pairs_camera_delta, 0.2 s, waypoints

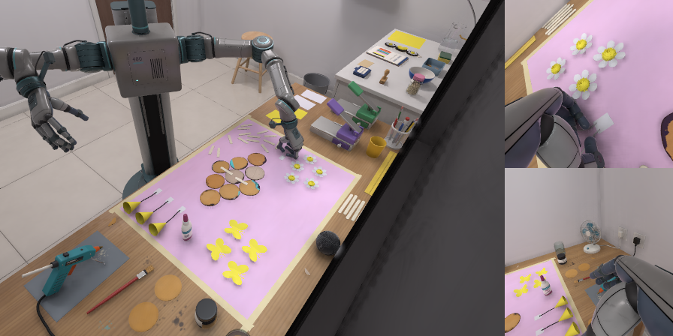R -475 -104 826, 60 51 62, 10 72 -69, 93, tips 15 -10 122, 21 103 119, 4 105 123, -13 105 119, -28 101 98. L 134 -57 1266, -34 53 78, -75 -66 11, 0, tips 17 -33 104, 19 -59 103, 6 -36 87, -9 -32 78, -18 -32 70. Camera 846, 9 -70 -71

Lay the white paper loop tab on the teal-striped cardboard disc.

R: position x=+0 y=+0 z=+0 | L: position x=-1 y=+3 z=+3 rotation rx=+0.2 ry=-0.1 rz=+0.1 thumb thumb_x=+0 thumb_y=-3 thumb_z=+0 index index_x=+0 index_y=+4 index_z=+0 middle middle_x=+0 middle_y=+0 middle_z=+0 ring ring_x=+0 ring_y=+0 ring_z=+0 little little_x=+1 little_y=+0 little_z=+1
